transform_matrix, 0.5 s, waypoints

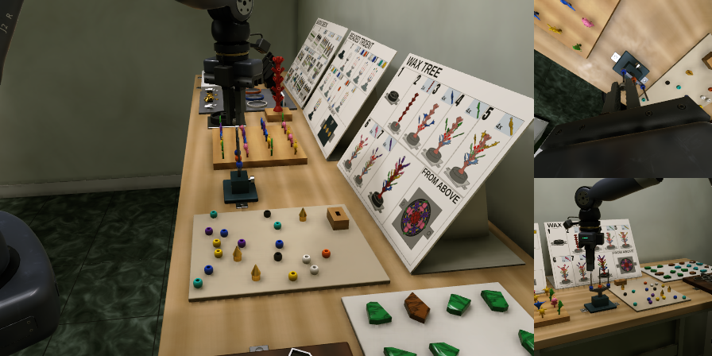R 588 93 155, 0 0 -100, 39 -92 0, 12. Base. Camera 102 -608 420, 57 70 -43, 77 -63 -1
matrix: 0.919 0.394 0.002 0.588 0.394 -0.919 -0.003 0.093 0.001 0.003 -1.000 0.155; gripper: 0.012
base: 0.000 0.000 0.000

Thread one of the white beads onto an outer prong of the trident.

matrix: 0.919 0.394 0.002 0.589 0.394 -0.919 -0.003 0.091 0.001 0.003 -1.000 0.150; gripper: 0.000
